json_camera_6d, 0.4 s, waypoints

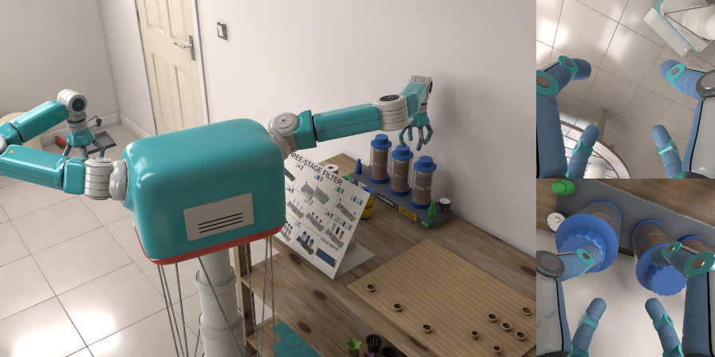R 515 -126 2072, 4 85 52, -16 -51 85, 60, tips 0 -37 123, 36 0 123, 0 36 123, -36 0 123. L -585 -50 1897, 4 85 52, 95 -19 23, 80, tips 0 46 123, 47 0 123, 0 -47 123, -46 0 123. Base. Camera 1259, -5 -85 -52
{"right": {"position": [0.515, -0.126, 2.072], "rotation": [-0.987, 0.118, -0.112, -0.157, -0.508, 0.847], "gripper": 0.060, "thumb": [0.000, -0.037, 0.123], "index": [0.036, 0.000, 0.123], "middle": [0.000, 0.036, 0.123], "ring": [-0.036, 0.000, 0.123]}, "left": {"position": [-0.585, -0.050, 1.897], "rotation": [-0.294, -0.487, 0.822, 0.955, -0.190, 0.229], "gripper": 0.080, "thumb": [0.000, 0.046, 0.123], "index": [0.047, 0.000, 0.123], "middle": [0.000, -0.047, 0.123], "ring": [-0.046, 0.000, 0.123]}, "base": [0.000, 0.000, 0.000]}

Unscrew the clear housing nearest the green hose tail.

{"right": {"position": [0.548, -0.109, 2.045], "rotation": [-0.996, 0.076, -0.041, -0.074, -0.517, 0.853], "gripper": 0.060, "thumb": [0.000, -0.036, 0.123], "index": [0.037, 0.000, 0.123], "middle": [0.000, 0.037, 0.123], "ring": [-0.037, 0.000, 0.123]}, "left": {"position": [-0.585, -0.050, 1.898], "rotation": [-0.285, -0.489, 0.825, 0.958, -0.179, 0.226], "gripper": 0.080, "thumb": [0.000, 0.046, 0.123], "index": [0.047, 0.000, 0.123], "middle": [0.000, -0.047, 0.123], "ring": [-0.046, 0.000, 0.123]}, "base": [0.000, 0.000, 0.000]}
